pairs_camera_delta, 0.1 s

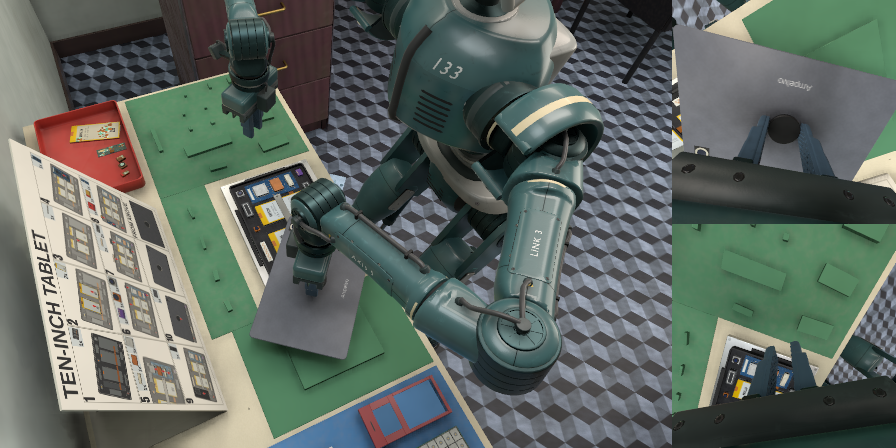R -162 -190 1010, -9 52 85, 49 -72 49, 18. L -35 91 876, -5 55 83, -23 80 -55, 37. Base. Camera 1693, 5 -55 -83

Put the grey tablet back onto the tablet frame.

R: position x=-18 y=-29 z=+23 rotation rx=-1.1 ry=-2.6 rz=-7.6 | L: position x=-6 y=-15 z=+10 rotation rx=+0.5 ry=-5.2 rz=-8.0 grip=-10 | base forward=+0 left=+0 turn_left=+0.0
